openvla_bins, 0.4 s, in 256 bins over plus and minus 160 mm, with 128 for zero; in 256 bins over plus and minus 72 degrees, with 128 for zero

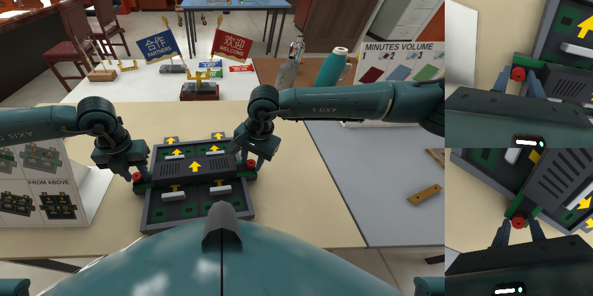R 86 45 521, 0 66 75, -81 -44 38, 37. L -240 79 491, 0 67 74, 99 -9 8, 37. Base. Head 0 49. Camera 476, 0 -66 -75

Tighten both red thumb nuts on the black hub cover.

128 128 128 127 100 96 0 128 128 128 128 99 96 0 128 128 128 128 128
